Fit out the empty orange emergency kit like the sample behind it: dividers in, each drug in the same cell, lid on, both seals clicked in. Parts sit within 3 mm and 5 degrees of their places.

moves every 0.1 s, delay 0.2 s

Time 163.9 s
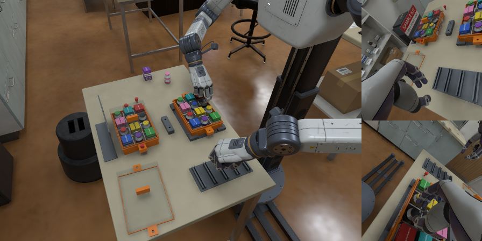C547 R526673445504600499539497408023t515528624i524566626m507565625r490542562l479540557e533628545 L534656350500600500593500463023t515472624i524434626m506434625r490459566l479461559e634586324

R490488506500505500500r500500502l500500502
R478477513501511500500e498490514
R463471522501519501500e499485522
R453472529501527501500r500499501l501500501
R446475532501531502500
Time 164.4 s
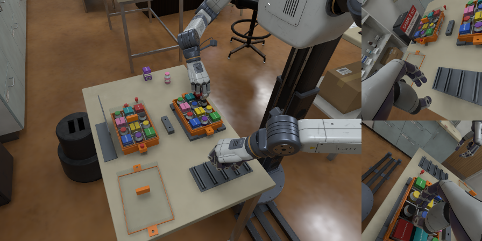C547 R520666449504600499529498404023t515528624i524566626m507565625r490541565l478539559e533624550 L534656350500600500593500463031t515476624i524430626m506431625r490459566l479461559e634586324

R445479532501532502500r500499501
R445483532501531502500
R447487531501528502500
R458496525501520501500
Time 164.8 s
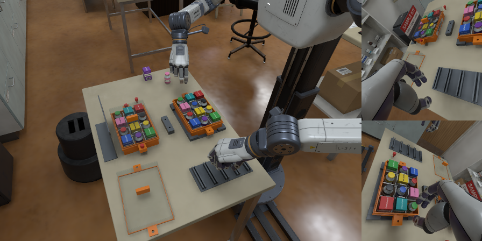C547 R498657462501600499486499401023t515528624i524566626m507565625r490540566l479539560e534616561 L534656350500600500593500463031t515476624i524430626m506431625r490459566l479461559e634586324

R471505517501510501500
R485506509501504501500
R494503503
R500500500500500500500
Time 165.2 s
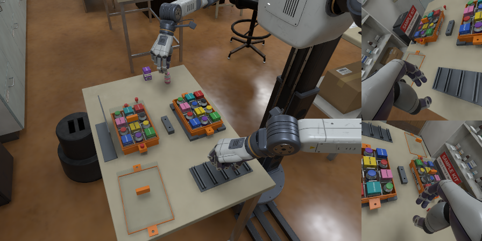C547 R483656471500600500463500407023t515528624i524566626m507565625r490540566l479539560e534613563 L534656350500600500593500463031t515476624i524430626m506431625r490459566l479461559e634586324

hold
hold
hold
Re500505499 L500499500e500499499
R500499499e499508499 Le501502498
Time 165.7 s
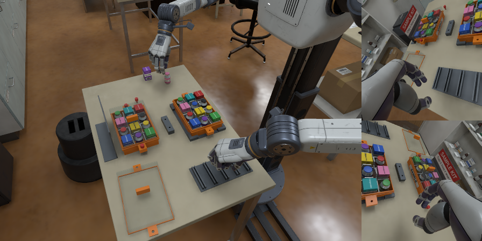C547 R482656472500600500462500407023t515528624i524566626m507565625r490540566l479539560e534613563 L534656350500600500593500463031t515476624i524430626m506431625r490459566l479461559e634586324

Re497511500 Le502507498
Re495511502 Le502510499
Re494513502 Le502512498
Re493513502 Le502512498
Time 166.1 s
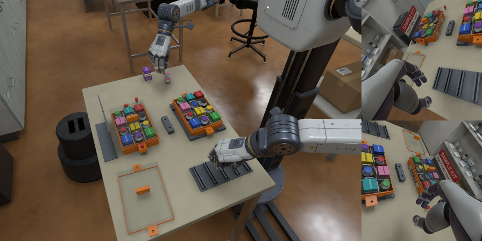C547 R482656471500600500463500407023t515528624i524566626m507565625r490540566l479539560e533617563 L534656350500600500593500463031t515476624i524430626m506431625r490459566l479461559e634589323

Re494513501 Le502513499
R500500500e494513501 L500500500e502513499
Re495512501 Le502511499
R500501500e495510500 Le501510499
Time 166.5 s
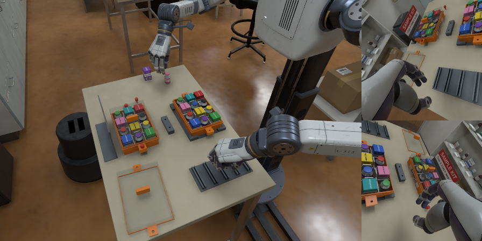C547 R482656471500600500463500407023t515528624i524566626m507565625r490540566l479539560e531622564 L534656350500600500593500463031t515476624i524430626m506431625r490459566l479461559e635594323

Re497507500 L500500500e501507499
hold
hold
hold
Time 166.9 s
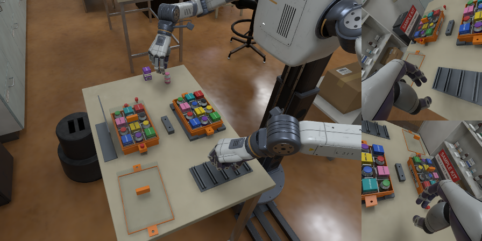C547 R482656471500600500463500407023t515528624i524566626m507565625r490540566l479539560e529625564 L535656350500600500593500463031t515476624i524430626m506431625r490459566l479461559e636597323

hold
L485503499499503501500
L469505497498507502500
L452509495495516505500
R499501500 L443513493493523507500
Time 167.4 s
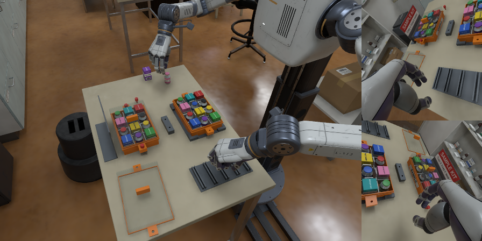C547 R483656472500600500463500407023t515528624i524566626m507565625r490540566l479539560e529625564 L531656350499600499592501460031t515476624i524430626m506431625r490459566l479461559e630600323

L438515494492527508500
L438515494492528509500
L439516494491528509500
L440517493491528509500
